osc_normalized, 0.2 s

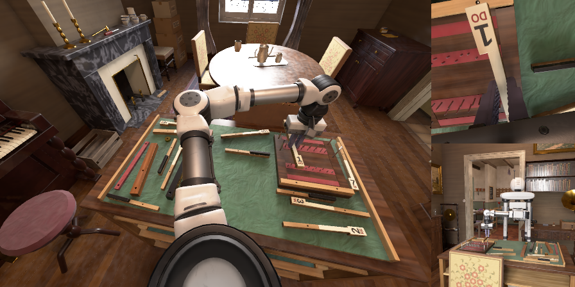R 646 -305 137, 0 0 -100, 12 99 0, 12. Base. Head -1 47. Camera 249 -2 580, 68 -1 -74, -2 -100 0

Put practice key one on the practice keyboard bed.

[-0.020, -0.036, -0.066, 0.001, 0.000, -0.097, 1.00, 0.000, 0.000, 0.000, 0.000, 0.000]
